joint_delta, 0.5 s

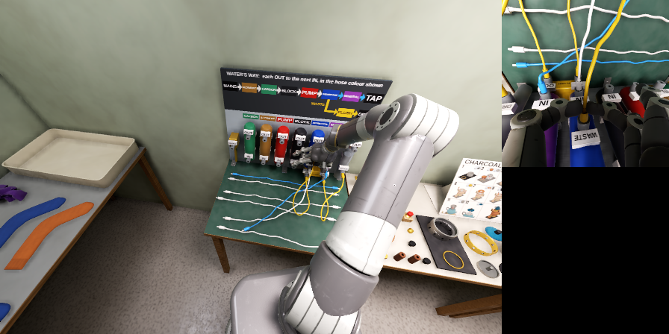R joints 45 45 21 96 -10 29 -106, 667 -264 957, 35 6 -93, 31 93 18, 3, tips 0 -16 157, 30 96 176, 0 10 159, -30 97 175. Torso joints 844. Base. Head -8 48. Camera 17 146 1711, 66 -9 -74, -14 -99 0

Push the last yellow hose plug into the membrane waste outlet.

R504496502506498502497497t500502499i500504498m500496499r500503499 B500500500
